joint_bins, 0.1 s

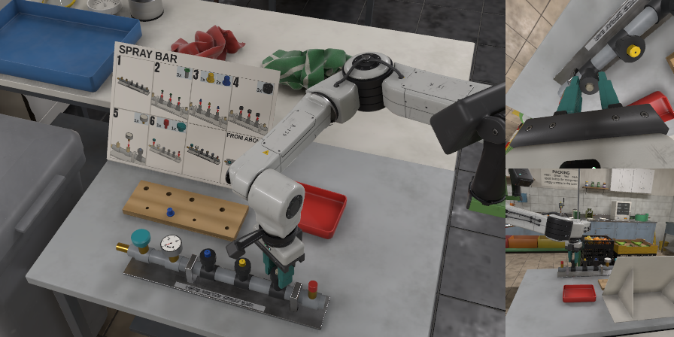R joints 29 81 -96 98 -100 86 13, 752 171 98, 0 0 -100, 84 -54 0, 31. Torso joints 438. Base. Camera 538 836 1102, 25 -65 -71, -94 -33 -3

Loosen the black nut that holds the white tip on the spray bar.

127 131 125 127 131 126 84 54 128 128 128 128
